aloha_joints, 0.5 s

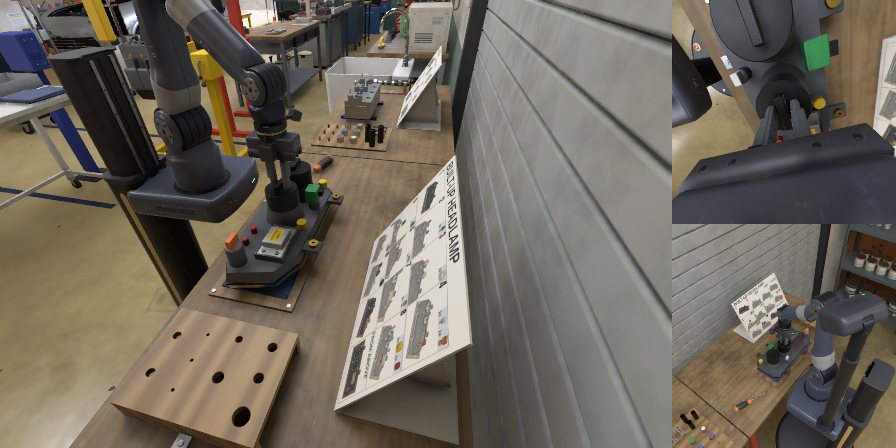R joints 19 15 112 0 53 -107, 360 -101 1028, 0 0 -100, 100 -3 0, 21. Torso joints 561. Base. Camera 649 -701 1417, -20 76 -63, 97 23 -3
[0.326, 0.258, 1.954, 0.002, 0.927, -1.867, 0.19, 0.561, 0.000, 0.000, 0.000]

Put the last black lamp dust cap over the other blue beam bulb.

[0.332, 0.180, 1.918, 0.001, 1.041, -1.874, 0.28, 0.561, 0.000, 0.000, 0.000]
